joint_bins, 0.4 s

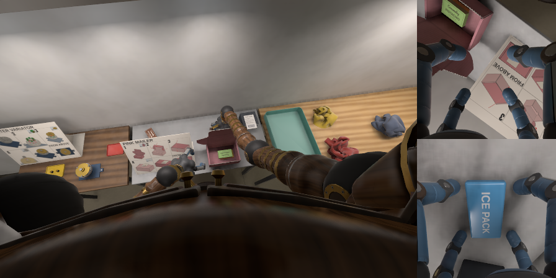R joints -5 20 -9 42 4 -62 32, 609 -151 18, 0 0 -100, 94 -35 0, 114, tips 0 -66 179, 67 0 179, 0 67 179, -67 0 179. L joints -50 -42 5 131 -2 -62 38, 304 79 278, 37 -26 -89, -90 12 -41, 92, tips 0 56 179, 55 0 179, 0 -56 179, -55 0 179. Torso joints 743. Base. Camera 90 -2 1181, 37 -2 -93, -6 -100 0

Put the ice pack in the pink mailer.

128 128 128 128 128 128 128 116 128 139 128 117 128 128 128 117 128 138 128 128 128 128 128 128 128 128 128 120 128 128 128 128 128 128 128 128 128 128 128 128 128 128 128 128
